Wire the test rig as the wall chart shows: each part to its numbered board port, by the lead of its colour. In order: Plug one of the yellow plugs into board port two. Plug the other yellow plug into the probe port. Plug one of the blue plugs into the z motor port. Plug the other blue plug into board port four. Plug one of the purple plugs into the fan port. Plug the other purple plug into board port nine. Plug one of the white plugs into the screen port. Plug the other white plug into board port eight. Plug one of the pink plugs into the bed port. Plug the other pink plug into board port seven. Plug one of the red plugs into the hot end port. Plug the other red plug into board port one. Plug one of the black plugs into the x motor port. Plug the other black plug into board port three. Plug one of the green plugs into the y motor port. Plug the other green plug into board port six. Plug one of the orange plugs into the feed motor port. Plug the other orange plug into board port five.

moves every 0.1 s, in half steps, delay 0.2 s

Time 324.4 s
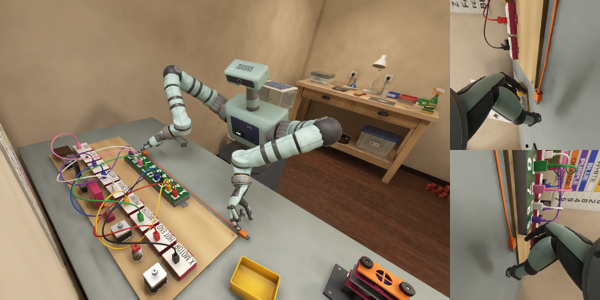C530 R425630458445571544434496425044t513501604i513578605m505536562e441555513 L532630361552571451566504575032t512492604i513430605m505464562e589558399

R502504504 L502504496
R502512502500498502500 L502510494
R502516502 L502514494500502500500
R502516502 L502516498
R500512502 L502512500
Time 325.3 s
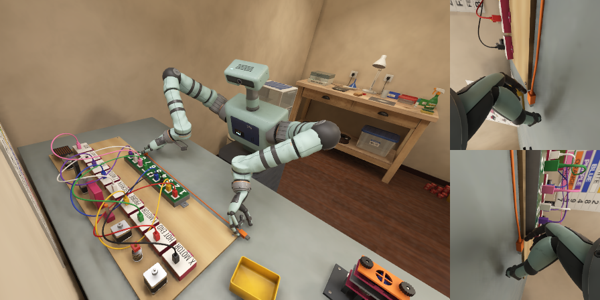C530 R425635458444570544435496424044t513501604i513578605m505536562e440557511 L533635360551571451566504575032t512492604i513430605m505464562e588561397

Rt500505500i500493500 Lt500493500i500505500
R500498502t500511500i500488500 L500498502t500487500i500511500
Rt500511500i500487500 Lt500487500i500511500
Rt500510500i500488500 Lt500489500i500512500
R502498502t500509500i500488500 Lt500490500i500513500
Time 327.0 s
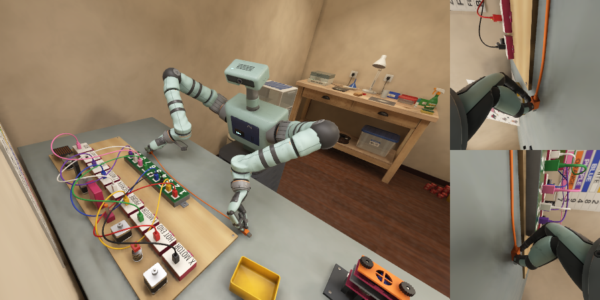C530 R425635458445570544434496425004t512525604i513548605m505537558e441558510 L532634360552571452564504576000t511469603i514455604m505463555e586561397

R492506493500506500500 Lm500499498
R496508496t505513497m500500498 L500512498
R496508498
Rt508514496m500500498
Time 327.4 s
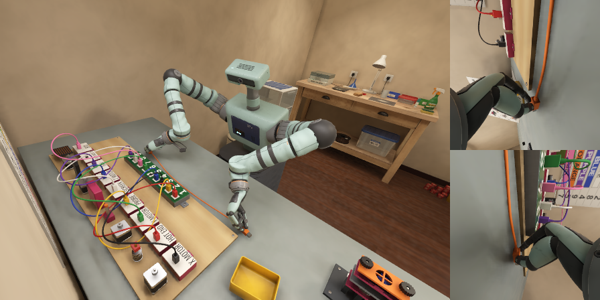C530 R424635457447570547431495428004t509525603i513547605m505537556e441559508 L532634359553570453562505578000t510470603i514456603m505463553e585561397

hold
L502510498t504488496
R498500498i502490496m500501498 L502508498
R500488498 L500498500
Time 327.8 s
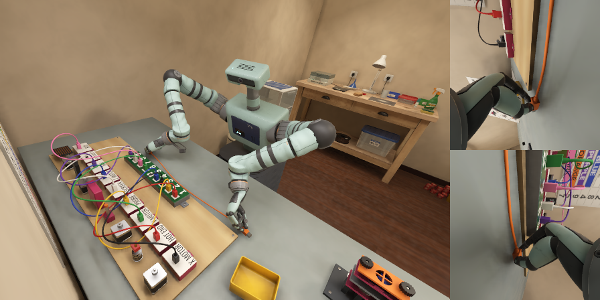C530 R424636457447570547431496428006t510523604i514546605m505537554e441559508 L532634359553570453562505578000t510470603i514456603m505462553e585561397

R502472496e499492510 L498480502
R504456494496504500500t505514496i501491497 L493462508502498502500
R506446498490508499500t500509498i501491497 L491448517499494510500i501508497
R504448500480514499500t498502500i500497499 L484448527499486520500
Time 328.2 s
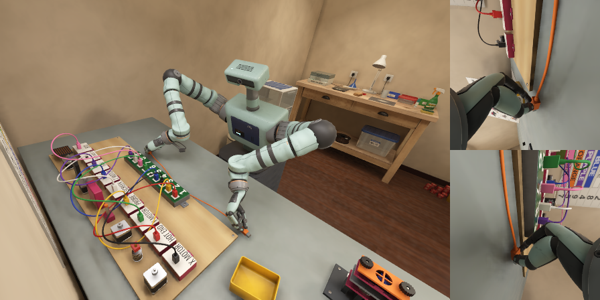C530 R424633456447571547430496428000t515533602i515541603m505538552e441557510 L531632359553571454562504578000t512466602i515458603m505462553e586559398

R496458500468520500500t498505499i501495498 L476456532498478532500t501505502i498493502m500501510
R488468497460526499500t498495502i499508502m500499510 L470466534497472540500i498493502m500501507
R488472495456530497500t499497502m500499507 L468470534497470544500
R492480497468522498500 L478478527498478532500m500500502
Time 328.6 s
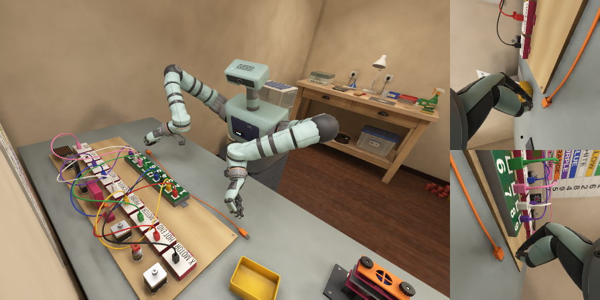C530 R424623455454579539422484440000t514533603i514541603m505538553e441554515 L527623365545580459550516585000t512467603i514455604m505464558e585555400

R498490502486510501500m500500502 L493490514i500499501
Rm500500502 L502496504500498502500m500500502
hold
Rt500498500i500503500m500500502 Lt500503501i499498500
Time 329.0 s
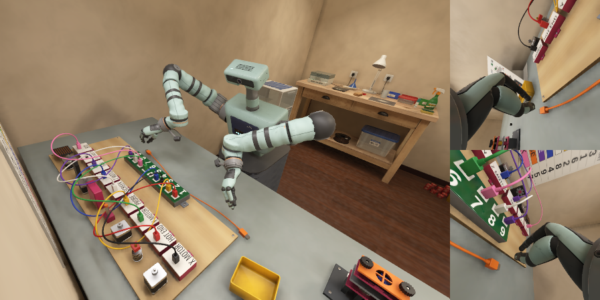C530 R423620454459587529414475455000t513529605i514548605m505536560e440554517 L522620369534586463534525590000t513470604i513451605m505464561e584555401

R502504504508496501500t500492500i499508500 L506500498501508492500t500508500i499492499
R504514506518488499500t500487500i499513500 L512502495499518484500t500513500i499487500
R506524506532482500500t500483500i499517500 L521504487500526476500t500517500i500483500
R508532507540476501500t500485500i500515500 L527506482500534468500t500515500i500485500
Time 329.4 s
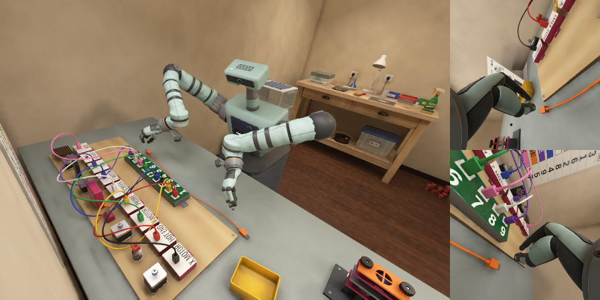C530 R423621454458585532416477452007t513525605i513553605m505536562e440554516 L523620369536585462539524589007t512475605i513447605m505463562e585555401

R508534507538476501500 L529510482500538466500i500491500
R505530508532482500500i500504500 L529514482498536468500
R504518506520490499500 L527524484500528474500
R502508504 L523536487501518484500
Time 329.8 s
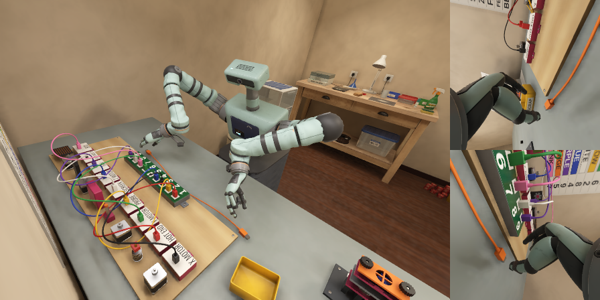C530 R424628456451574546425492434031t513509605i513570605m505536563e442555510 L529622364544576451565511575031t512491605i513430605m505463562e593556400

R500502504502498500500 L515532493501508492500
L508522499
L502508500
hold
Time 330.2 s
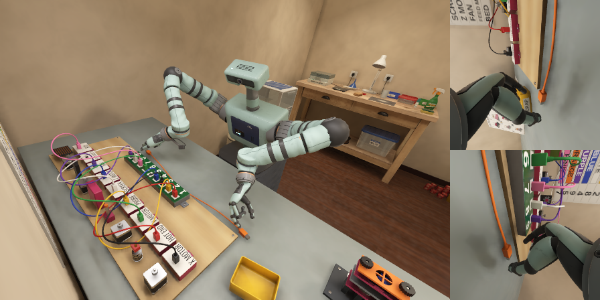C530 R424630456449570549428496431033t513508605i513570605m505536563e442555509 L533629361546571446574503567033t512492604i512430606m505463562e595559399

hold
hold
hold
L502500502498500500500
L502504500498502502500
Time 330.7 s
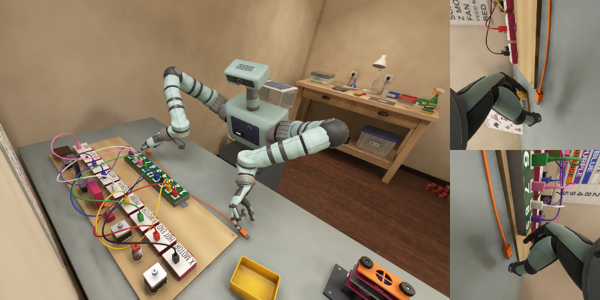C530 R424630456449571549428496431033t513508605i513570605m505536563e442555509 L533630361546571446574503567033t512492604i512430606m505463562e595559399

L502510500
L502516500
L500516502
L500512502
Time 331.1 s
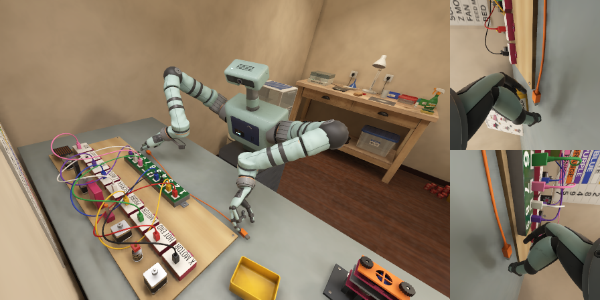C530 R424630456449571549428496431033t513508605i513570605m505536563e442555509 L534633361545571445574504567033t512492604i512430606m505463562e594560398

L502504502
L502498502
hold
hold
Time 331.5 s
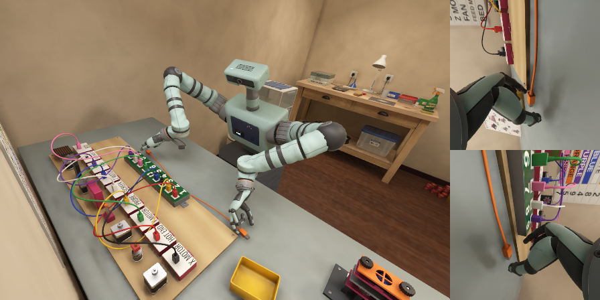C530 R424630456449571549428496431033t513508605i513570605m505536563e442555509 L534635361545571445574504567033t512492604i512430606m505463562e593561397

R504508502500498500500t500506500i500494500 L500498502t500493500i500505500
R504518504500496500500t500512500i500489500 Lt500488500i500511500
R504522506500496500500t500512500i500488500 L498500500t500487500i500511500
R504522504498496500500t500511500i500488500 L496502496500498500500t500489500i500512500
R502516502t500511500i501488500 L494502496500496500500t500490500i501513500
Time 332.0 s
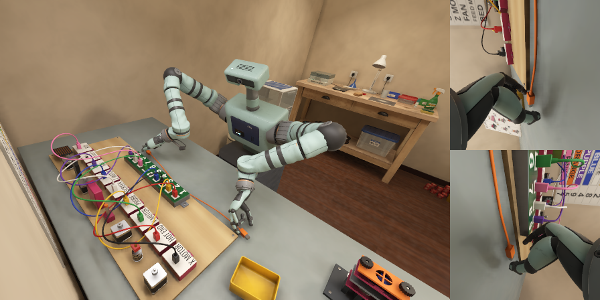C530 R424633457448570549429497430022t513515605i513563605m505536563e442557509 L533635361545571445574504567021t512484605i512437606m505463562e593561397

R500508502t500502499i500498499 L494502496498496500500t500491500i500507500
R500502502t500506498i501493498m500500499 Lt500497500i500506500
Rt500501500i500498500 L500498500t501498499i501505499
R502498502t500506499i500493499 Lt501493497i502511496m500500499
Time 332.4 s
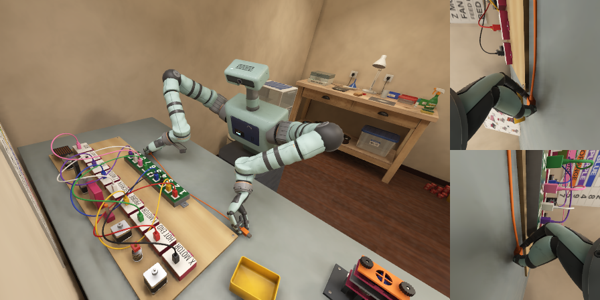C530 R424636457448571547430496429007t513525604i513552605m505536562e441559508 L532636359546570446573505569006t512474605i513448606m505464562e590562397

Rt501512497i502489497m500500497 Lt502487495i503515494m500500497
Rt501515495i502486494 Lt502486495
Ri502486495m500500497 Lt502485495i502514495m500500497
Rm500500497 Lm500500497
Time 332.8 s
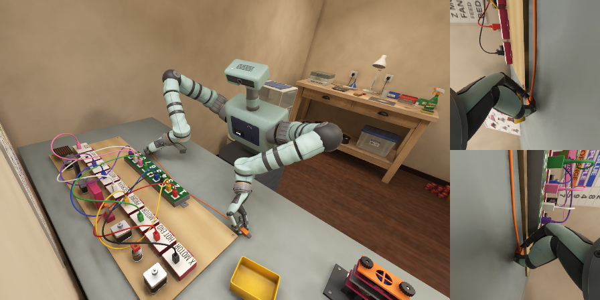C530 R425636457448571547430496429004t513527604i513550605m505537560e441559508 L532636359546570446573505568004t512474604i514451605m506463560e590562397

hold
R500496502m500500497 L500496502m500500497
R502486500t502514496i503486495 L500486504
R504474500 L498474506
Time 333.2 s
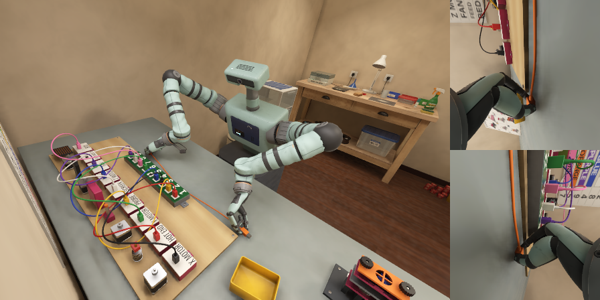C530 R425636457448571547430496429004t513527604i513550605m505537557e441559508 L532636359546570446573505568004t512474604i513450605m506463557e590562397

R506462498m500500498 L495462508m500500498
R506454496496502500500 L493452512500498504500
R502454496488510499500 L487452517501490514500
R496460496476518498500m500501499 L480460523500482524500m500499499
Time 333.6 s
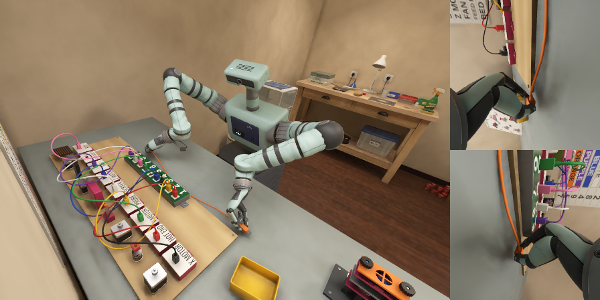C530 R425631456448571547430496429004t513527604i515550605m505537555e442555510 L531630360546571446573505569004t512474604i513450605m506463554e592559399

R490466497466522500500 L474466528500474534500
R488468499460526499500e485508521 L470468534501470540500
R490470499458530499500 L469468538501468542500
R490470499458530499500 L471470538501468544500
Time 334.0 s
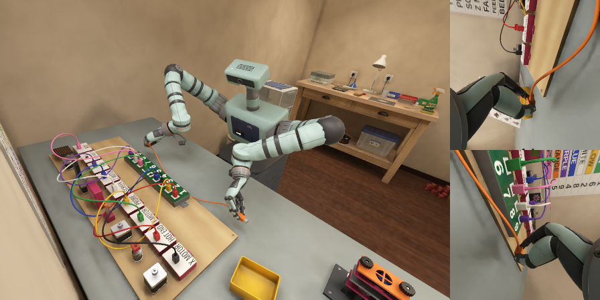C530 R425623455455580538421483441004t513527604i515550605m505538553e441553515 L526623365538580453558519579005t512474604i513450605m506462553e589556400

R490472499458528499500 L472472536501468544500
R490472497456528499500 L472470534501468542500
R490472499456528499500t503514495m500500499 L472470536501468542500
R490472499458528499500 L471472538499468544500
